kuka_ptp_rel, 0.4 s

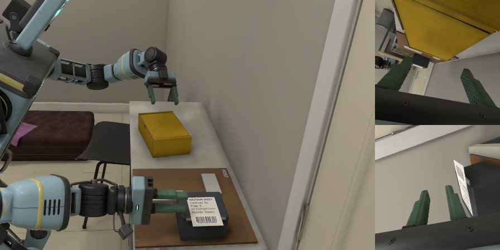R joints 123 89 -111 115 -30 -29 32, 589 -470 138, 100 2 -6, -6 8 -99, 28. L joints 87 39 -36 91 99 -78 -32, 590 157 138, 16 -80 -58, 96 27 -11, 84. Torso joints 373. Base. Camera 467 -1238 717, 14 89 -43, 99 -12 8

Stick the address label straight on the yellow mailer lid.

R: PTP_REL {A1 -1.30, A2 0.81, A3 0.23, A4 -3.42, A5 -10.47, A6 2.47, A7 6.79}
L: PTP_REL {A1 0.01, A2 -0.01, A3 -0.02, A4 0.06, A5 -0.03, A6 0.01, A7 0.06}
